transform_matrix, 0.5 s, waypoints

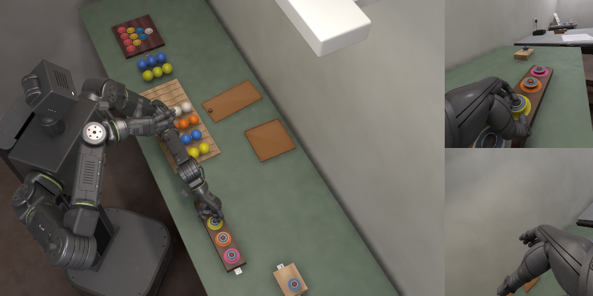R 344 111 585, 2 96 -28, 100 -3 -4, 81, tips 13 -10 103, 18 89 104, 3 90 105, -11 90 102, -24 88 86. L 497 50 36, 6 -54 -84, -100 -8 -2, 16, tips 14 -19 90, 15 -59 90, 5 -37 62, -8 -34 55, -18 -33 50. Base. Camera 844 -605 1729, -21 48 -85, 94 34 -3
right matrix: 0.050 0.999 0.020 0.344 0.275 -0.033 0.961 0.111 0.960 -0.042 -0.276 0.585; gripper: 0.081; thumb: 0.013 -0.010 0.103; index: 0.018 0.089 0.104; middle: 0.003 0.090 0.105; ring: -0.011 0.090 0.102; little: -0.024 0.088 0.086
left matrix: 0.061 -0.996 0.060 0.497 -0.837 -0.084 -0.541 0.050 0.544 -0.017 -0.839 0.036; gripper: 0.016; thumb: 0.014 -0.019 0.090; index: 0.015 -0.059 0.090; middle: 0.005 -0.037 0.062; ring: -0.008 -0.034 0.055; little: -0.018 -0.033 0.050
base: 0.000 0.000 0.000

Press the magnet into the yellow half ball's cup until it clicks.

right matrix: 0.050 0.999 0.020 0.346 0.275 -0.033 0.961 0.112 0.960 -0.042 -0.277 0.585
left matrix: 0.157 -0.983 0.097 0.488 -0.826 -0.185 -0.533 0.080 0.542 0.004 -0.840 0.095; gripper: 0.006; thumb: 0.014 -0.024 0.090; index: 0.015 -0.049 0.092; ring: -0.009 -0.034 0.055; little: -0.018 -0.032 0.050
base: 0.000 0.000 -0.001
